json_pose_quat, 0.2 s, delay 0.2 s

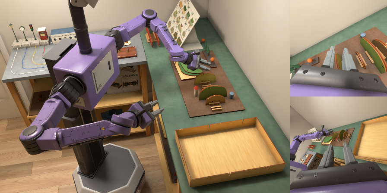R 505 -215 1215, 32 90 -31, 81 -42 -40, 30. L 586 388 1017, 77 39 -50, 11 -86 -51, 24. Base. Camera 832 -1015 2053, -32 67 -67, 92 38 -6
{"right": {"position": [0.505, -0.215, 1.215], "rotation": [0.436, -0.745, -0.313, -0.397], "gripper": 0.030}, "left": {"position": [0.586, 0.388, 1.017], "rotation": [0.261, -0.863, 0.065, -0.428], "gripper": 0.024}, "base": [0.000, 0.000, 0.000]}

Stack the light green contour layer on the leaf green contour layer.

{"right": {"position": [0.504, -0.215, 1.215]}, "left": {"position": [0.608, 0.327, 1.011], "rotation": [0.176, -0.909, -0.085, -0.369]}}
